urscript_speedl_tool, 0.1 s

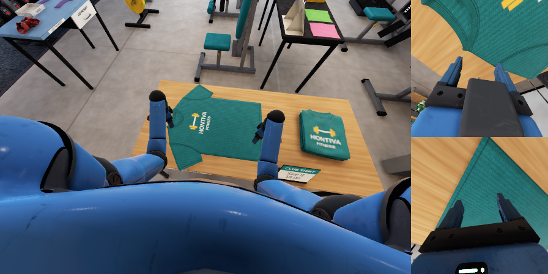R 333 769 365, 0 100 0, -80 0 -60, 74. L -240 756 475, 0 100 0, 58 0 -81, 74. Base. Camera 885, 0 90 43, 100 0 0

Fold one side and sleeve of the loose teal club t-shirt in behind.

speedl(in_tool([0.033, -0.015, 0.054, 0.00, 0.00, -0.70]), a=5) # right
rq_move(62) # right
speedl(in_tool([-0.021, 0.016, 0.067, -0.01, 0.00, 0.66]), a=5) # left
rq_move(63) # left
set_base([0.000, 0.000, 0.00])
